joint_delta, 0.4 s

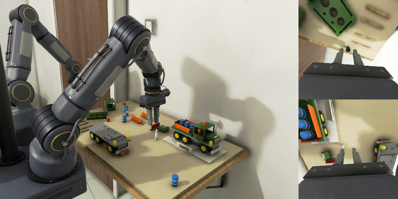R joints 1 36 18 94 -38 65 -55, 489 -164 109, -1 -8 -100, -100 0 1, 25. L joints 9 19 -9 118 -26 40 -73, 370 322 57, 0 0 -100, -97 -26 0, 31. Torso joints 433. Base. Camera -162 -840 531, 64 69 -33, 74 -67 2

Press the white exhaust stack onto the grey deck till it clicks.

R485554488456454511523500 L501500500501500499499500 B500500500
